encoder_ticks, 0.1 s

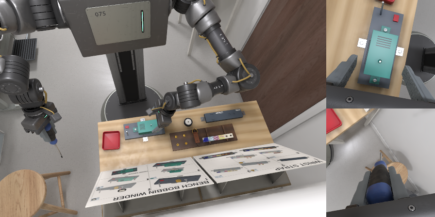R joints 130 43 -140 144 -60 -17 -65, 419 -333 242, 33 -7 -94, 84 -43 33, 29. L joints 64 29 -83 119 -70 -19 -103, 388 63 87, -3 -42 -91, -100 6 0, 82. Torso joints 772. Base. Camera 753 -27 1002, -41 15 -90, 24 97 5
3524,2540,460,3681,1367,1850,1308,29,2780,2377,1099,3405,1255,1834,879,82,772,0,0,2048

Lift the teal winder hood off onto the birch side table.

3516,2553,475,3683,1348,1845,1307,1,2779,2381,1101,3405,1258,1837,872,82,771,0,0,2048
